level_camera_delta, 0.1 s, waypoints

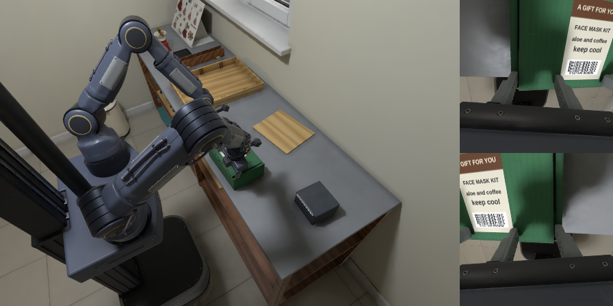R -34 831 608, -11 98 18, 50 21 -84, 56. L -113 831 744, 11 98 -17, 50 -20 -84, 56. Base. Camera 936, -4 77 64, 100 6 0

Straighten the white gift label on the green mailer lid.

R498496502501501499499 L502496498499501500499 B500500500
